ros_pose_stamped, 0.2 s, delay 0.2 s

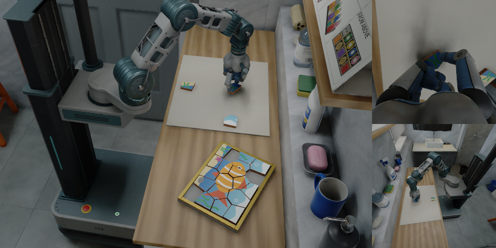R 542 182 54, 0 0 -100, -92 40 0, 0, tips 0 22 127, 29 0 159, 0 -18 94, -29 0 159. Base. Camera 537 -1071 1047, -11 70 -71, 99 17 2
pose: {position: {x: 0.5417, y: 0.1822, z: 0.0544}, orientation: {x: 0.550, y: -0.835, z: -0.002, w: 0.000}}
gripper: {position: 0.0000}
thumb: {thumb_x: 0.0000, thumb_y: 0.0225, thumb_z: 0.1270}
index: {index_x: 0.0293, index_y: 0.0000, index_z: 0.1588}
middle: {middle_x: 0.0000, middle_y: -0.0181, middle_z: 0.0942}
ring: {ring_x: -0.0289, ring_y: 0.0000, ring_z: 0.1588}
base: {forward: 0.0000, left: 0.0000, turn_left: 0.000}

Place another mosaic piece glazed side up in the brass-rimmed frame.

pose: {position: {x: 0.5458, y: 0.1344, z: 0.0705}, orientation: {x: 0.374, y: -0.928, z: -0.001, w: -0.001}}
thumb: {thumb_x: 0.0000, thumb_y: 0.0283, thumb_z: 0.1206}
index: {index_x: 0.0163, index_y: 0.0000, index_z: 0.1538}
middle: {middle_x: 0.0000, middle_y: -0.0229, middle_z: 0.0935}
ring: {ring_x: -0.0160, ring_y: 0.0000, ring_z: 0.1537}
